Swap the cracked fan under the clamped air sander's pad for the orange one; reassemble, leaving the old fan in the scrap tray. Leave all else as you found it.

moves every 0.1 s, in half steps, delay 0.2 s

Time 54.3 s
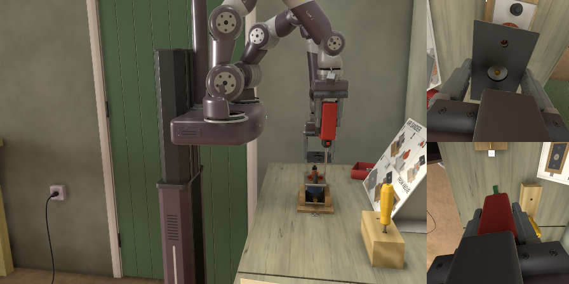C514 R581557525499600501600501495046e533451526 L587597574500600501402500521080e572472583

L492520491
L496512499499500502500
hold
L499498502
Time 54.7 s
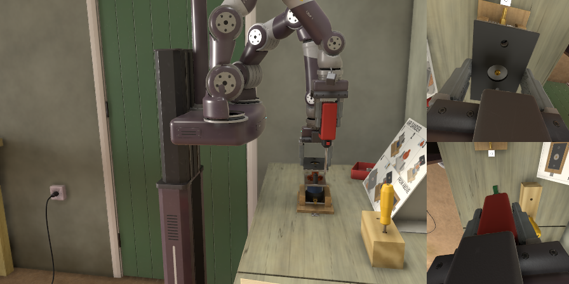C514 R581557525499600501600501495046e533451526 L584601569500600501402500521080e572476579

hold
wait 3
L499498502
hold
hold
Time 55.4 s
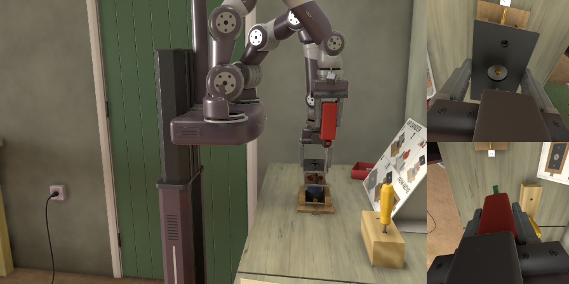C514 R581557525499600501600501495046e533451526 L585602569499600501402499521080e573476579

L499500502
L500506503501500498500
L499508502
L499508502
L499508502
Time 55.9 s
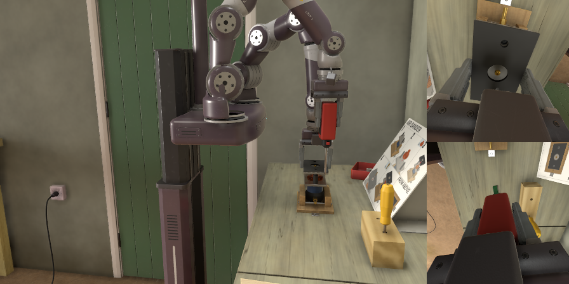C514 R581557525499600501600501495046e533451526 L585603569500600501402500521080e573477578

L499506502
L497502500
hold
hold
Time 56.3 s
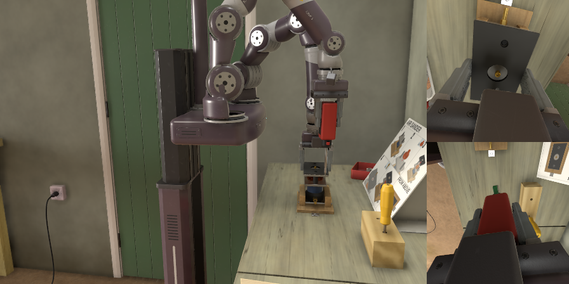C514 R581557525499600501600501495046e533451526 L585605569500600501402500521080e574479578

L499502502500500500514
hold
hold
hold
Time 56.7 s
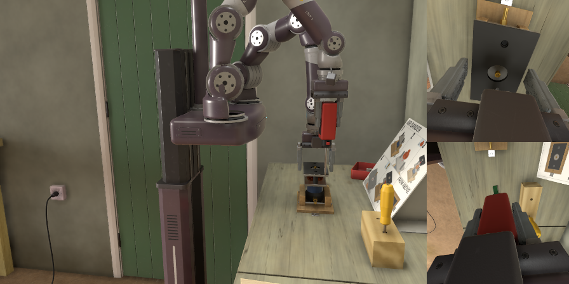C514 R581557525499600501600501495046e533451526 L585605569500600501402500520094e574479578

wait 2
L497488500
L498476503499500502500
L497464508496500505500
R498496503 L497458510490500510460
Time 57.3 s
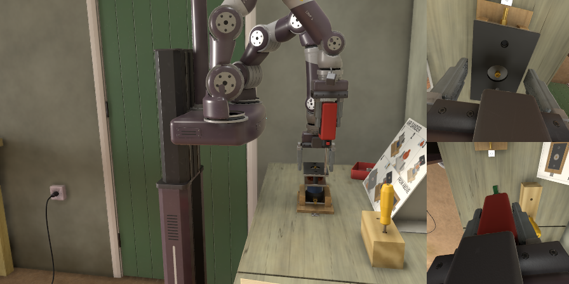C514 R581557525499600501600501495046e533451526 L585603569500600501402500521094e573477579

R499496514 L498460516481500515460
R499496530500502500500 L499464517475500519460
R503498555498506499500 L500468520471500518460
R504500576498510499500 L501468521469500514460
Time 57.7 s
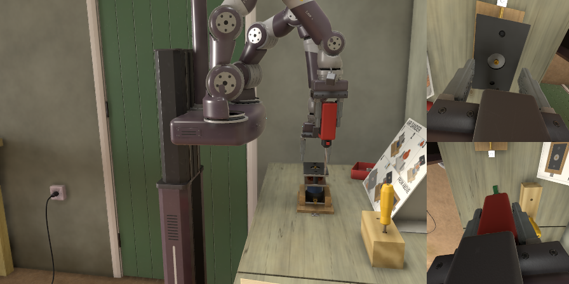C514 R581557526499600501600501495046e533451527 L585595572492599492402494520048e572471590

R505500595500510500500 L504464524467500507482
R505498605500512500500 L506462525466500501500e490488565
R505498608501512498500 L506462525466498499500e491490561
R505500605501512498500 L508462526466498499500e496492560
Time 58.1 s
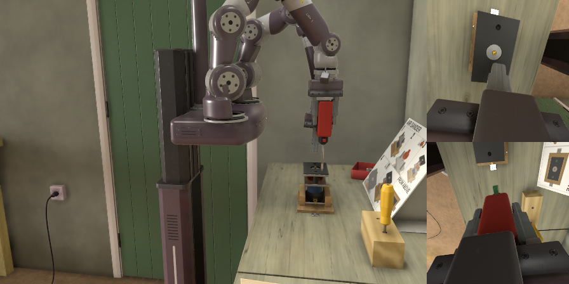C514 R583558544500600499599500488046e535452535 L586588577484594469403490522000e571469605

R504500592501510498500 L508462526466498499500
R505502575501508498500 L506464525468500498500
R502508547502506501500 L504468518473500499500
R498512522 L501476511480500500500
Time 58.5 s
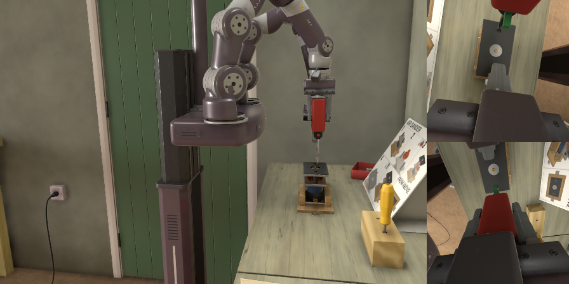C514 R584559565500600499598499480046e538456543 L588580583485583446402497522000e570468617

R496508505 L499488504490500500500
R497500498501500498500 L497496500
hold
hold
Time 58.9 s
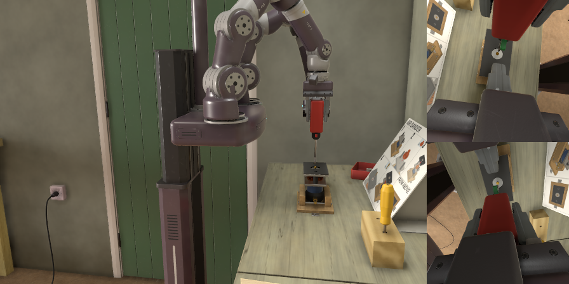C514 R585561570500600499598500478046e540457545 L589576585486575436402500522000e570469621

hold
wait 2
L497498498
hold
L496498499
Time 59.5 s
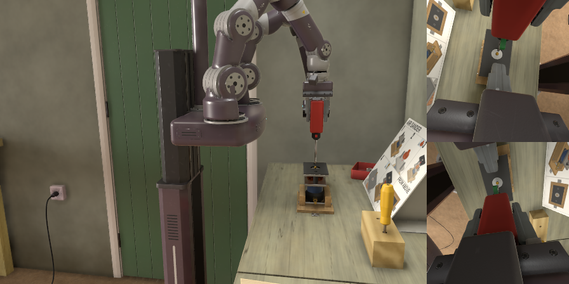C514 R585561569500600500598500478046e540457545 L588576585486575436402500522000e570469621

L496498499
hold
L496498492
L492498481
L488498473
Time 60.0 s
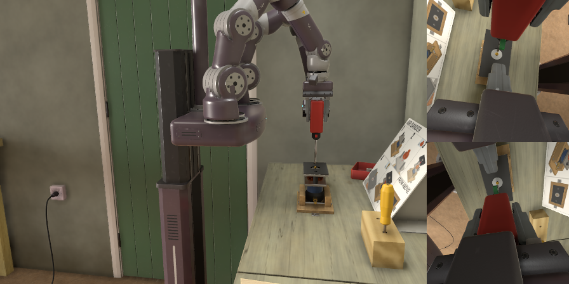C514 R585561569500600500598500478046e540457545 L588576585486576436402500522000e570468621

L489498471
L492498474
L493498479
R499498502
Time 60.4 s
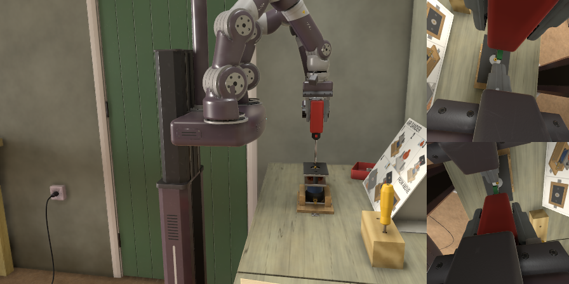C514 R585561569500600500598500478046e540457545 L587576580486576436402500522000e569468618

R498502503 L497498500
R498504503 L501498516
R498504503 L505498529
L505498529
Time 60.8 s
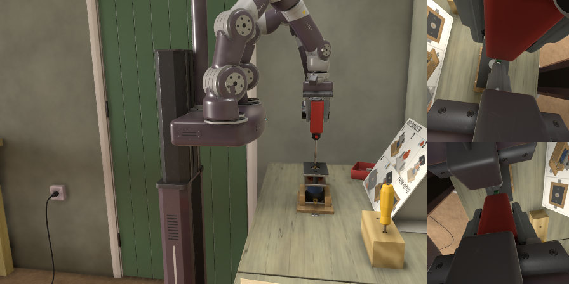C514 R585562570500600500598500478046e540457546 L586576579486576436402500522000e569468617

L504500521
R498496499 L501500511
L498498503
hold
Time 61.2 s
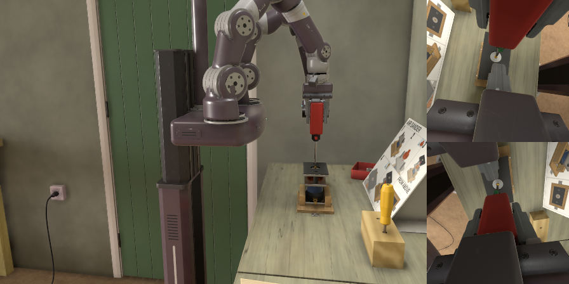C514 R585562570500600500598500478046e541458546 L588576584486575436402500522000e570469621

hold
hold
R497502498
R497506498
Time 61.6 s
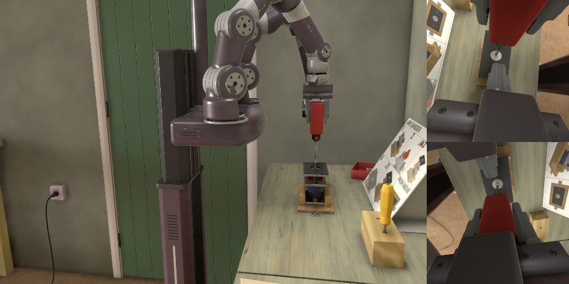C514 R585562570500600500598500478046e541458546 L588576584486575436402500522000e569468621

R497508498
R497508498
R497510498
R496514499
